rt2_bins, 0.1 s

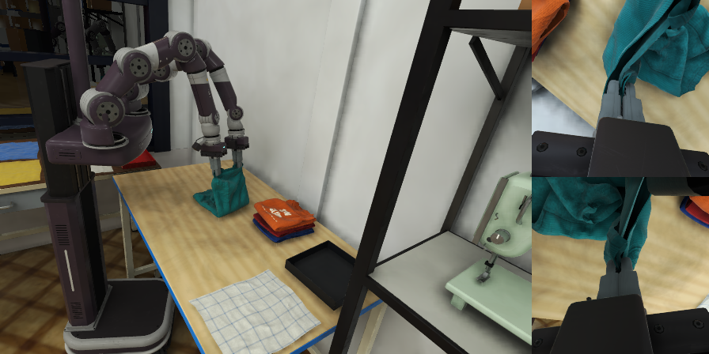R 414 -16 188, 16 -8 -98, 84 -50 18, 4. L 507 68 191, 11 -14 -98, -85 50 -17, 6. Base. Camera 385 -1184 711, 18 89 -41, 98 -15 11

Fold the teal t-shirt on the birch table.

0 123 133 122 128 128 128 247 123 134 122 127 129 128 235 128 128 128
